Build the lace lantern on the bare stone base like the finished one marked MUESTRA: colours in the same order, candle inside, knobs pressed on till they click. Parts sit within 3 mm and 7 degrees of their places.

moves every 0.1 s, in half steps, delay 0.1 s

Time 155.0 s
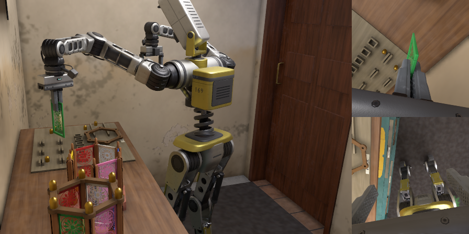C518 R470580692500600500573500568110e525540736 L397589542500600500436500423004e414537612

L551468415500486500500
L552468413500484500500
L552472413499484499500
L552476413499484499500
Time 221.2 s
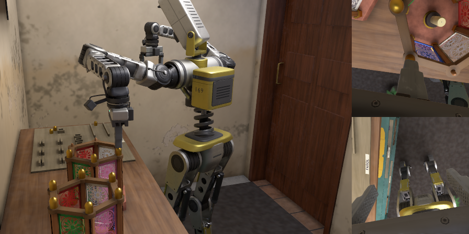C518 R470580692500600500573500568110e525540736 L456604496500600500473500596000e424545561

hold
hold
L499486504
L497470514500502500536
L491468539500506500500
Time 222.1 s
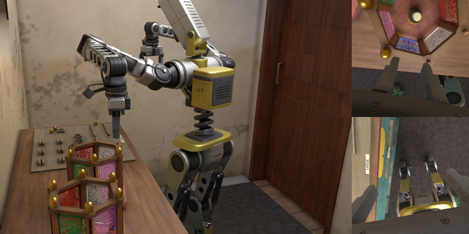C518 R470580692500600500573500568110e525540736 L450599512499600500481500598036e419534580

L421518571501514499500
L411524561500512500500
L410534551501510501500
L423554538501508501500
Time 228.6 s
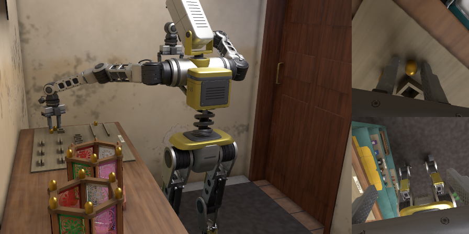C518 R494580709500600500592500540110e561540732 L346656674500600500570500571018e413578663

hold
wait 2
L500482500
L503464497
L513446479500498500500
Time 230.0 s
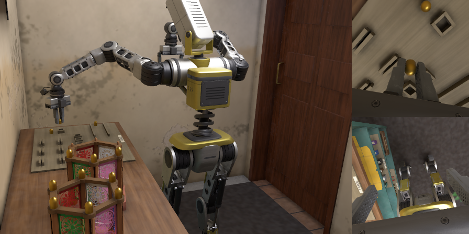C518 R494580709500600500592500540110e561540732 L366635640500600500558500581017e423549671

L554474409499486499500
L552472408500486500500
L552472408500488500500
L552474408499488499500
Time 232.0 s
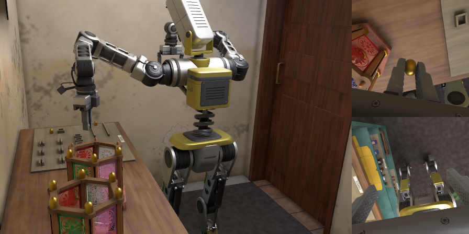C518 R494580709500600500592500540110e561540732 L423605540500600500515500599017e406541607

L547484416499488501500e500582405
L534498443e498592432
L517510469499496499500e501570460
L509508486e502534482
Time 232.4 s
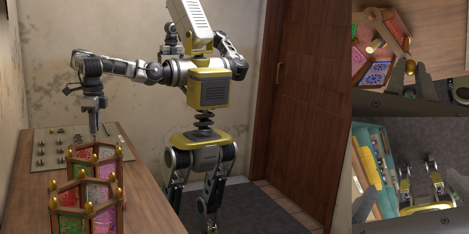C518 R494580709500600500592500540110e561540732 L432604526500600501508500600017e406558592

Le502510493
hold
hold
L500508500
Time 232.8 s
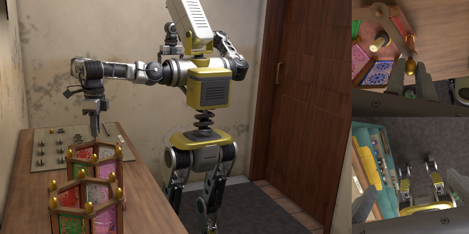C518 R494580709500600500592500540110e561540732 L433604525500600500508500600017e407560591

L499518499
L499520499
L500520500
hold
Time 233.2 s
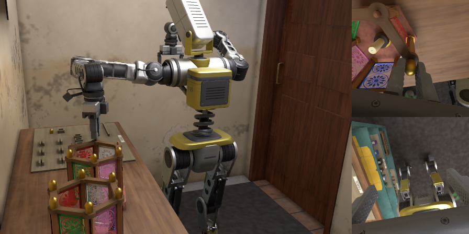C518 R494580709500600500592500540110e561540732 L432608524500600500508500600017e406559591

L500504500
hold
hold
L500502500500500500512
hold
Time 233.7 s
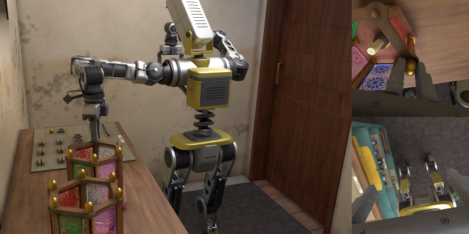C518 R494580709500600500592500540110e561540732 L432609524500600500507500600030e406559591

hold
hold
L500492500
L500480500
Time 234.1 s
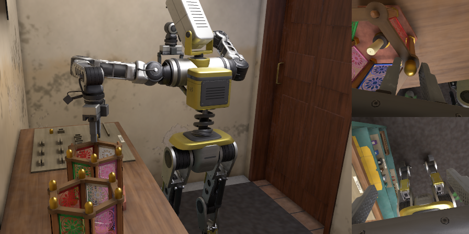C518 R494580709500600500592500540110e561540732 L432609524500600500507500600029e406559591

L500474500
L500474500
L500480500
L500486500
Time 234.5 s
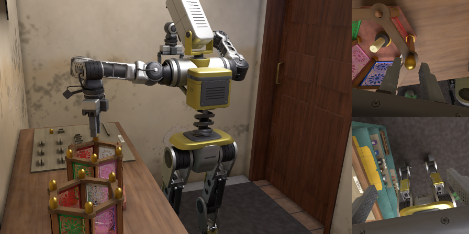C518 R494580709500600500592500540110e561540732 L432603524500600500507500600029e407560591

hold
L500498500
hold
L500500500500500500471
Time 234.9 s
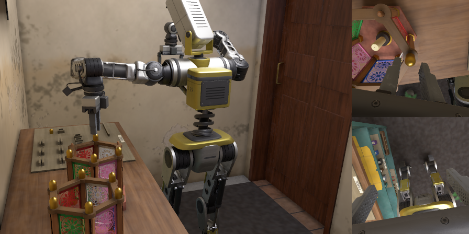C518 R494580709500600500592500540110e561540732 L432602524500600500507500600029e407560590

hold
hold
hold
L500504500
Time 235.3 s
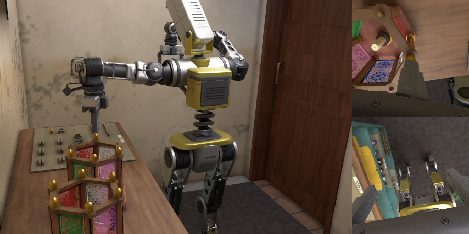C518 R494580709500600500592500540110e561540732 L432602524500600500507500600000e407560591

L500510500
L499518501
L499526501
L499534501
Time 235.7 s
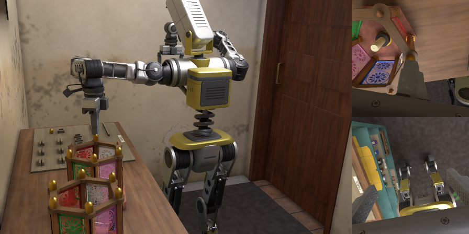C518 R495580709500600500592500540110e561540732 L432603524500600499508501600000e406558592

L497542500
L497546500
hold
L499548501
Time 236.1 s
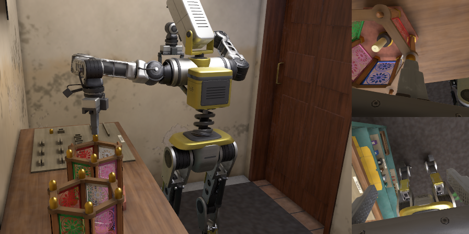C518 R495580709500600500592500540110e561540732 L432604524500600497508503600000e406557592

hold
L499542501
L499530501
L500520500
L500510500
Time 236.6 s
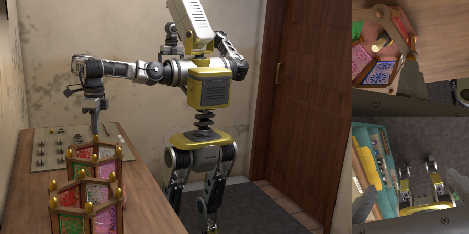C518 R495580709500600500592500540110e561540732 L432604524500600498508502600000e406558592

L500504500
L500504500
hold
hold
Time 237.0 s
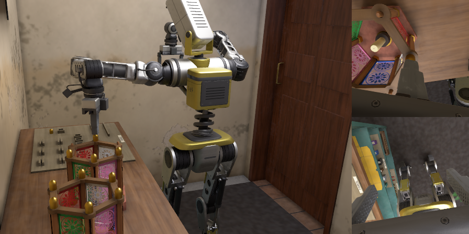C518 R494580709500600500592500540110e561540732 L432604524500600500508500600000e406559591

hold
L497486503
L491470511500500500536
L473476529500498500500
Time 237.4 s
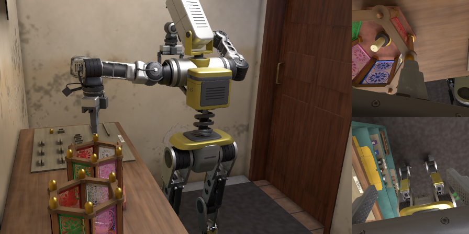C518 R494579709500600500592500540110e561540732 L431600525500600500508500600000e406557592

L454494550
L439512567500498500500
L432524577
L431530581500498500500
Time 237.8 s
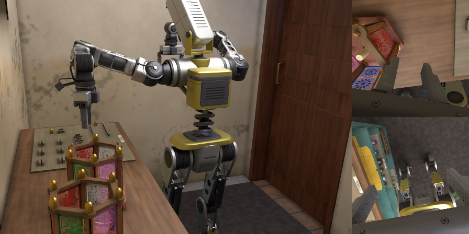C518 R494580709500600500592500540110e561540732 L419602539500600500506500600036e405543610

L431532581500496500500
L432530582
L434530584503498500500e506494575
L435530585503496500500
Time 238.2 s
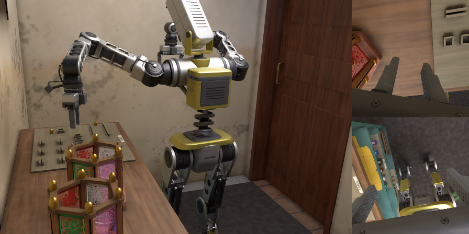C518 R494579709500600500592500540110e561540732 L404609557500600500504500600036e406539628

L436530584
L438530585500496500500
L439530587
L439530587501498501500
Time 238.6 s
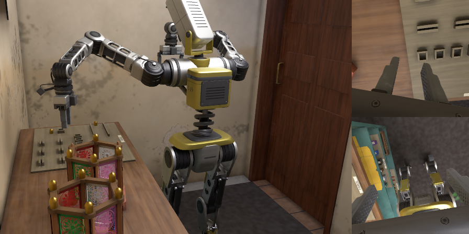C518 R494580709500600500592500540110e561540732 L390616576501600499501501600036e409539643

L439528587501496501500
L442528587
L445530590500496500500
L445530590
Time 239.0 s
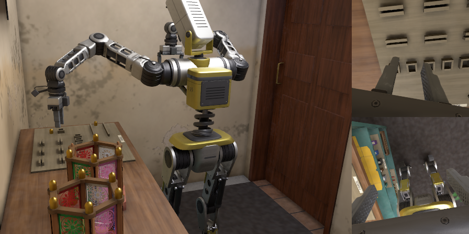C518 R494580709500600500592500540110e561540732 L377622596501600500498500600036e412543654

L446530591501498501500
L449530591501496501500
L449528591
L450528593500496500500
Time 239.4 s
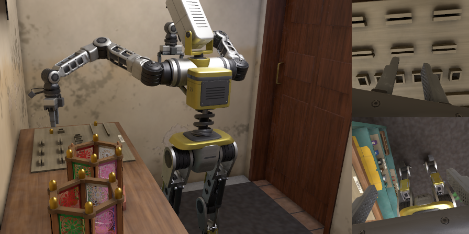C518 R494580709500600500592500540110e561540732 L364630619500600500496500600036e415549662

L452530594
L453530595501496501500
L456528595501496501500
L456528595
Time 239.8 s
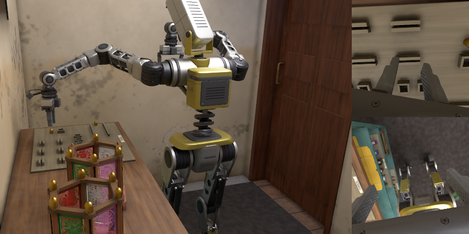C518 R494580709500600500592500540110e561540732 L355636638500600500493500600036e416557666

L457530594500496500500
L462532593
L463532586501496501500
L475532560
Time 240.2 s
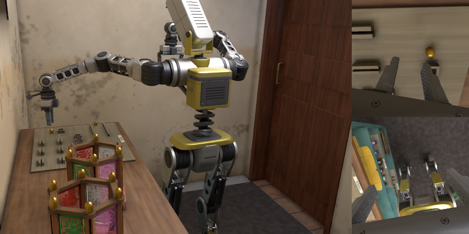C518 R494580709500600500592500540110e561540732 L346644660501600500491500600036e415567666

L487530532
L494518511
hold
hold
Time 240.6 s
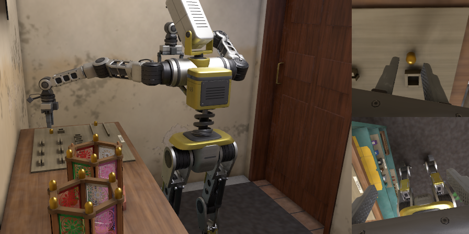C518 R494580709500600500592500540110e561540732 L345647662500600500490500600036e414571664

hold
hold
L501508501
L501520504
L501532504
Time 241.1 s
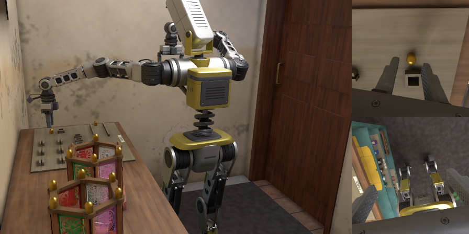C518 R494580709500600500592500540110e561540732 L345648663500600500490500600036e414572664

L500538500
L500532500
L500522500
L500510500
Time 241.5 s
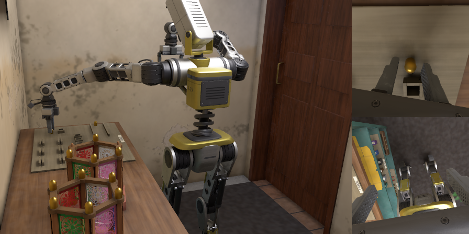C518 R494580709500600500592500540110e561540732 L345655663500600500491500600036e413577663

hold
L500500500
L500500500500500500464
hold
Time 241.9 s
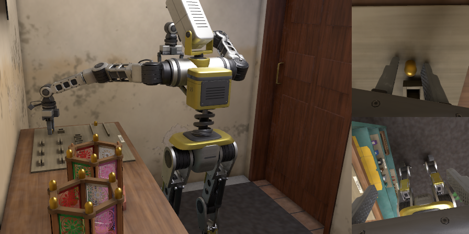C518 R494580709500600500592500540110e561540732 L345656663500600500491500600018e413577662

hold
hold
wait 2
L501484499
L504470490
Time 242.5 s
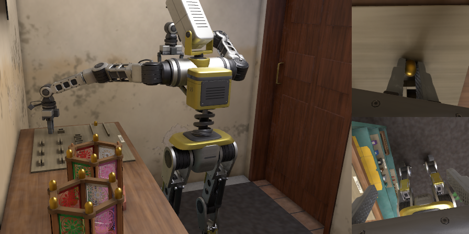C518 R494580709500600500592500540110e561540732 L345655663500600500490500600017e413576663

L515460466
L525458440
L532464421
L537474409
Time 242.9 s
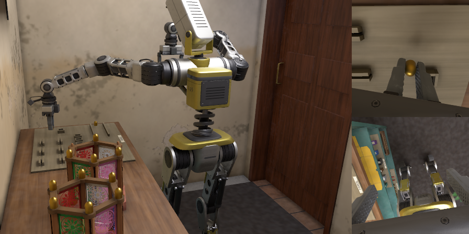C518 R494580709500600500592500540110e561540732 L350646651500600501490499600017e416566667

L538478404
L537478406
L536478407
L534480414
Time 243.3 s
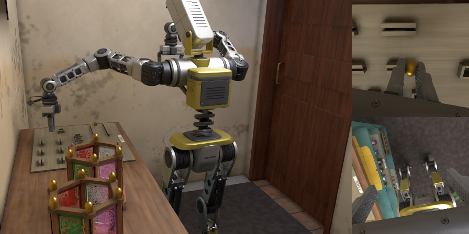C518 R494580709500600500592500540110e561540732 L358641630500600501490499600017e415559665

L525486437
L516492462
L507494482
L502498493
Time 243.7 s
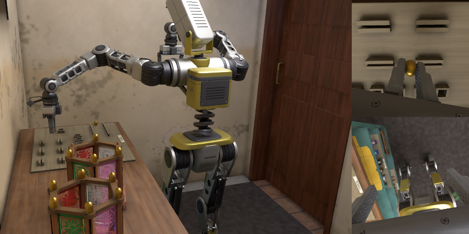C518 R494580709500600500592500540110e561540732 L362639620500600500490500600017e413556662

hold
hold
B500500501
B500500511
B500500528
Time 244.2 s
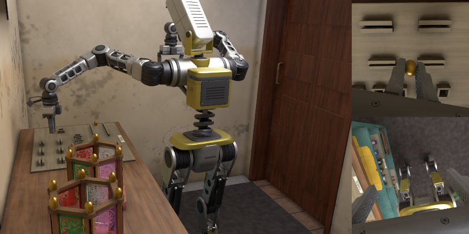C518 R494580709500600500592500540110e560540732 L362639619500600500490500599017e413556661

L500500497 B500500544
R497500497 B500500550
L500500497 B500500546
B500500533
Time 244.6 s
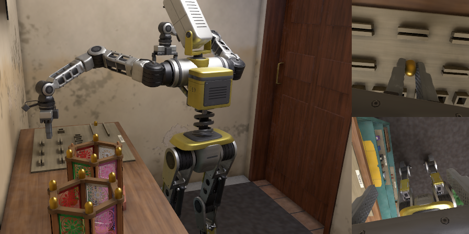C518 R483580702500600500585500553110e545540735 L366639594500600500475500597017e410556644

B500500515
L500500506
R503500503
R501500501
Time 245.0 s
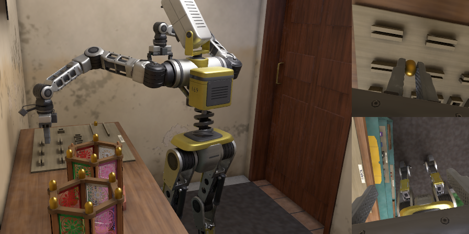C518 R481580701500600500583500555110e543540736 L367639590500600500473500596017e410556641

hold
hold
hold
L509492486
L520484469
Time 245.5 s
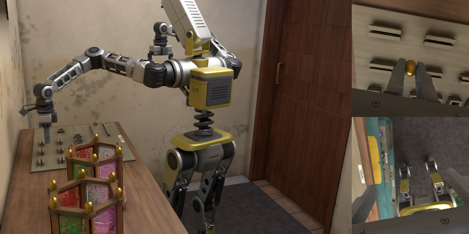C518 R481580701500600500583500555110e543540736 L367639590500600500473500596017e410556640

L533474445
L545464426
L552460416
L552458413
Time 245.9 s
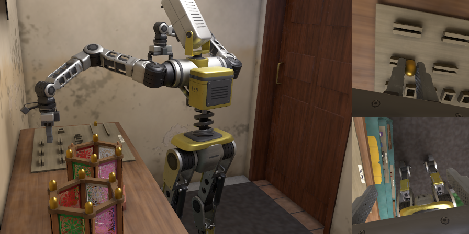C518 R481580701500600500583500555110e543540736 L375632577500600500473500596017e408550634

L552458413
L554458415
L554458415
L552458413
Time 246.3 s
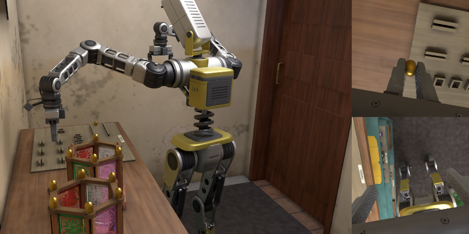C518 R481580701500600500583500555110e543540736 L387623558500600500473500596017e407546622

L552458413
L552458413
L552460413
L552460413
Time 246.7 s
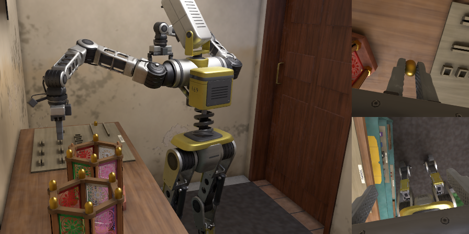C518 R481580701500600500583500555110e543540736 L399613538500600500473500596017e406546606

L554458412
L552460413
L548466420
L542476431
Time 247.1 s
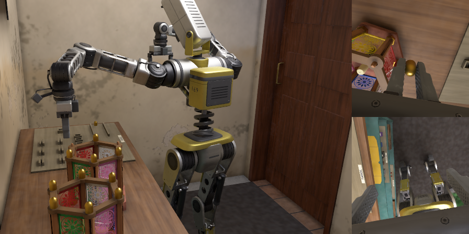C518 R481580701500600500583500555110e543540736 L411605519500600501473500596017e409549589

L528496457
L513512479
L504510490
hold
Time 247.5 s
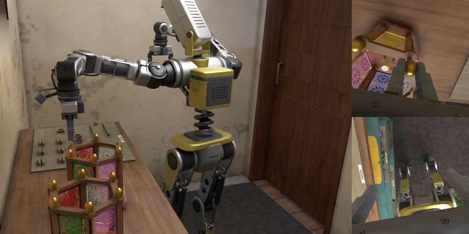C518 R481580701500600500583500555110e543540736 L416604511500600500473500596017e410553582

L500500500
hold
L500502503
L500510503
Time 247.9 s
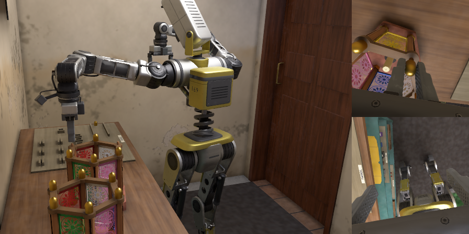C518 R481580701500600500583500555110e543540736 L416605511500600500473500596017e410553582

L500518503
L501520501
L501520501
L500512500
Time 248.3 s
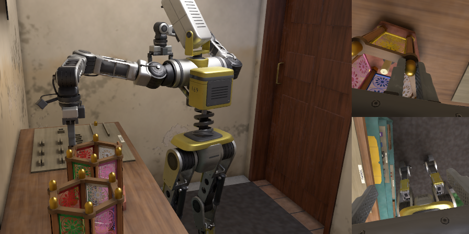C518 R481580701500600500583500555110e543540736 L416609511500600500473500596017e410553583

hold
hold
L500504500500500500512
hold
hold
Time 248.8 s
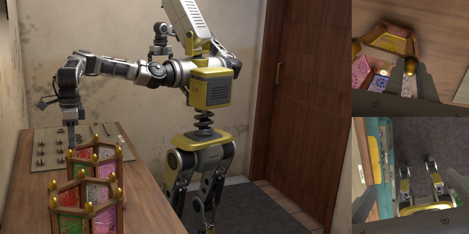C518 R481580701500600500583500555110e543540736 L416609511500600500473500596029e410553583

hold
L500496500
L500484500
L499474499
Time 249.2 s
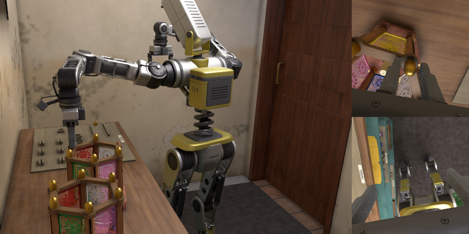C518 R481580701500600500583500555110e543540736 L416607511500600500473500596029e410552583

L500472500
L501476499
L500484500
L500490500
